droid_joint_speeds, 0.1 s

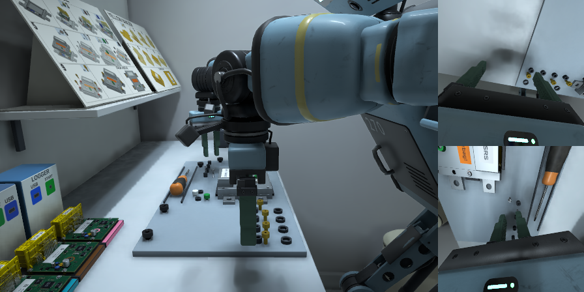R joints 127 26 -97 90 -84 86 -46, 546 -114 84, 0 0 -100, 94 33 0, 21. L joints 136 66 -104 118 96 -87 51, 447 327 94, 0 0 -100, 1 -100 0, 101. Torso joints 366. Base. Camera 451 759 308, 8 -97 -23, -100 -7 -4

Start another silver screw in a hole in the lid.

[-0.04, -0.02, -0.04, -0.18, -0.01, -0.04, -1.02, 0.81, -0.01, -0.01, -0.01, 0.00, -0.01, 0.01, 0.01, 0.08, 0.006, 0.000, 0.000, 0.00]
